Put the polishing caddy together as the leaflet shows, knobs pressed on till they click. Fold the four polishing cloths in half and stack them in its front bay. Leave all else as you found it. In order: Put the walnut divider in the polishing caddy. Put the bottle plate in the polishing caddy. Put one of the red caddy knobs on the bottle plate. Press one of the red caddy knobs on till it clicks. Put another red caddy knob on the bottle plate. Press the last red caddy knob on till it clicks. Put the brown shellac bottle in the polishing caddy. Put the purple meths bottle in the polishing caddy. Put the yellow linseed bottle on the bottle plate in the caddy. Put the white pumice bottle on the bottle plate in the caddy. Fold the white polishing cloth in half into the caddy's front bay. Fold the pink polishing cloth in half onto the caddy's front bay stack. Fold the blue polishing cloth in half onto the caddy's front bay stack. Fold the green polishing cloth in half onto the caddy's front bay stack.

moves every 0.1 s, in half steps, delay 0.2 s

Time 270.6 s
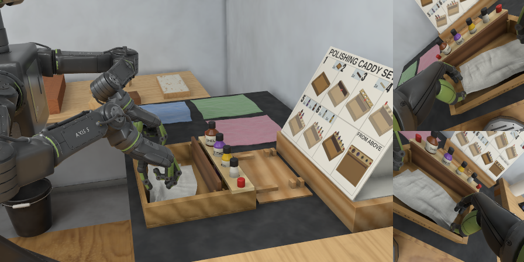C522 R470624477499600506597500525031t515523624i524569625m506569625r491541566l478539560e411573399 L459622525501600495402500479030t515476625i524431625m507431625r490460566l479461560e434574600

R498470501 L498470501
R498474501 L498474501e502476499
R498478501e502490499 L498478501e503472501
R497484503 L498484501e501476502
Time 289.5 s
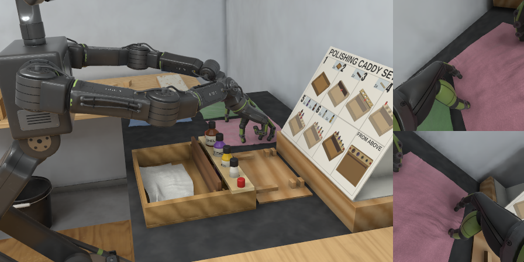C522 R544642578501600506598498518059t515507624i524568626m506594625r491541566l478539560e472587509 L536642626502600495401501485071t515502625i524425626m507405625r490460566l479461560e438583650

R493510499t501514500i499492498m500493501r500500498l501500498 Lt501478500i499512498m500511500r500500497
Rt501521498i498489496m500489499r499500497 Lt501479500i499507499m500511500r500500497l501500497
Rt501523497i499491497m500487499l501500497 Lt501480498i499507499m500510499r500500497
Rt501520497i499493498m500487499r500500497 Lt501482498i500507499m500510499r500500497l501499498
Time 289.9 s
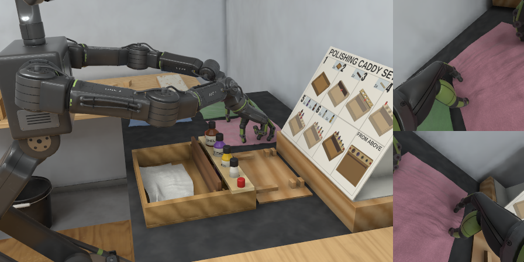C522 R543642578501600506598498518046t515515624i523560624m506592625r490541564l479539558e472587509 L535641625501600495401500486049t515490625i523438624m507414625r490460563l479461556e438583650

Rt501514497i499493499m499489499r500500497l501500497 L501508502498500501500t501481497i500508499m499510499r500500497l500500498
Rt501509498i499493499m499488499 L501508502t502481496i500508499m499510499l500500498
Rt500507498i500494499m499487499r500500497l500500498 L498508501500500500500t501482496i499508499m500510499r500499497l500500498
Ri500495500l500500498 Lt501488497i499508499m500510499l500499498
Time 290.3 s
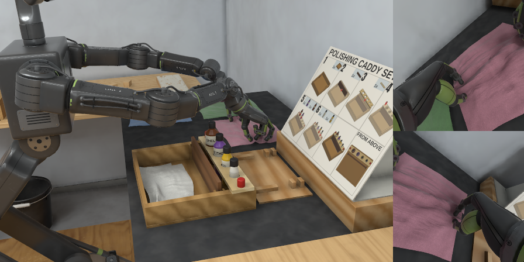C522 R544642578501600506598498518018t516535621i522551622m506584624r490540561l479539555e472587509 L535642625500600494401499486023t516474623i522448622m506424624r490460559l479461553e439583649

Rt500507498i500494499m500489499r500501497l500500498 Li499507499m500510499
Rt500508498i499493499m500491499l500501498 Lt500494499i499507499m500510499r499499499l500499499
Rt501509498m500493499r500501498 Lt500492498i499508499m500509499l500499499
Rt501510498i498492498m500495500r500501498l500501499 Lt501490497i498508498m500507499r500499499
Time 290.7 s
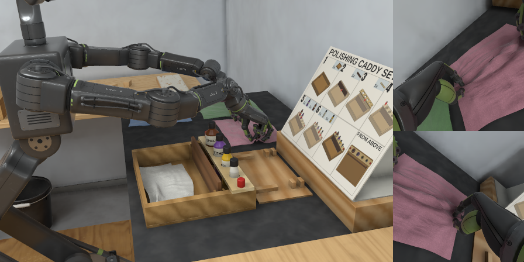C522 R543642578501600506598498518010t516536621i523549623m506572623r490541558l479540553e472587509 L535642625501600494401500486010t516467622i522453623m506432623r490459557l479460552e439583650

Rt501511497i498491497m500496500l500501499 L496508502t501488496i497509496m499507499r500499499
Rt501512497i497490497m500496500r499501499l500501499 L496508502502500504500t501486496l500499500
R495510498499500503500t501513496i497490496m500496499r499501499l500501499 L494508502i498510496m500505500r500499499
Rt501513496i496490496
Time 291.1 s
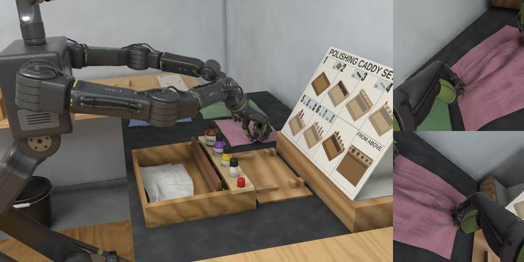C522 R543642578500600506598498518006t516536622i524548625m506567623r490542556l478541551e472587509 L535642625500600494401499486005t515466622i522453624m506440622r490458556l478459551e439583649

Rt501514496m500497500 Lt501486496m500503499
Rt501514495m500497500 Lt501485496i496509496m500504499
R496512495
Rt502515495m500498500
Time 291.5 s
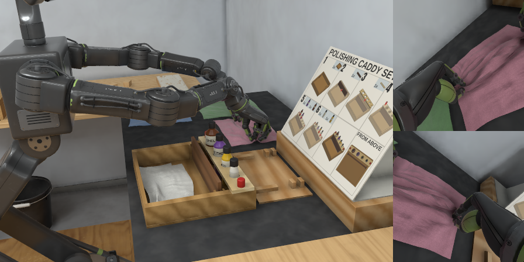C522 R543641578500600506598499518003t515537623i522548625m506563623r490543556l478542551e472587509 L535642626500600494401499486003t516466623i525453625m506443622r490457556l478458551e439583649

Lt500485495m500503499
hold
R496510495i498489495m500498499 L496506500t501485495
hold
R496508495 L496504500500500500500
Rt502515495i495491496m500498500 L496502500m500502500
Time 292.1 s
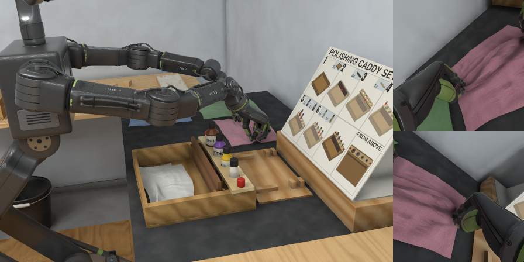C522 R543641578500600506598499518001t515539623i524547625m506562623r490543556l478542550e472587509 L535642625499600494401498486001t517465623i525452625m506445622r490457556l478458551e439583649

R498504496 L496500500t500485495
R498502494
R498502494i496489495 L496498502t500484495m499503499
R498500494
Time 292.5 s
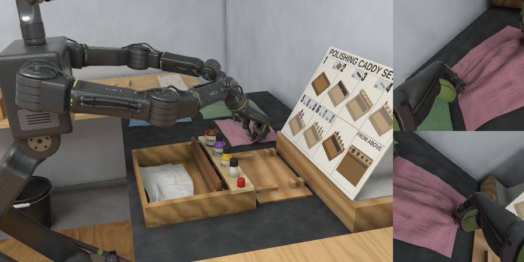C522 R543641578499600506598499518000t514540623i524549625m506561623r490543556l478542550e472586509 L535642625500600494401499486001t517464623i525452625m506445623r490457556l478458551e439583649

R498498494 L497496499
L497494499501500497500
R498494494 L497492499
R498492496 L497488499
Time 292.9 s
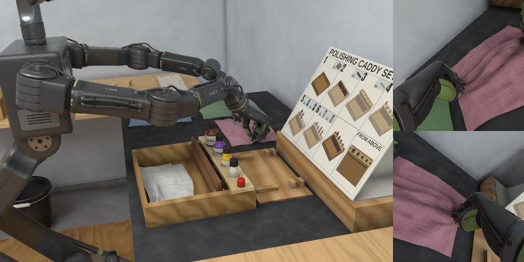C522 R543641578499600506598500518000t514541623i523549625m506560623r490543556l478542550e472586509 L535641625499600494401499486000t517464623i525451625m505445623r490457556l478458551e438582650

R498488496 L497486499
R499484498 L497484499
R499480498 L497480499
R497478499 L497476499t501485494
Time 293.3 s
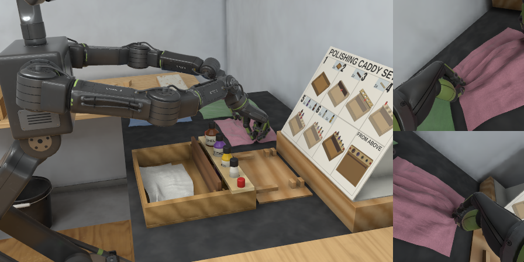C522 R543640577499600505598500518000t513546621i522545624m506560623r490543556l478542550e473585508 L535640626500600494401500486000t516463623i525452625m505445623r490457556l478458551e438581651

R497474497 L497470499
R497468499 L497466497
R497464499 L497462497
R497460499 L499458498
